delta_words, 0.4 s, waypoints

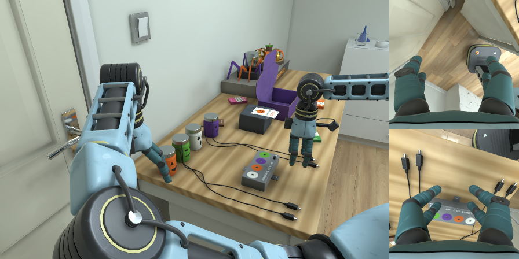R 307 487 720, 0 100 0, -26 0 -97, 49, tips 19 -30 131, 19 34 131, -19 34 131, -19 -34 131. L -136 385 496, 0 100 0, 98 0 21, 112, tips 19 66 131, 19 -66 131, -19 -66 131, -19 66 131. Base. Camera 576, -1 47 88, 100 2 0

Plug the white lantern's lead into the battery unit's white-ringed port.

R right 25 down 5 away 48 ccw 50 close 24t500511500i500487500m500487500r500513500 L right 0 tipaway 0 B500500500
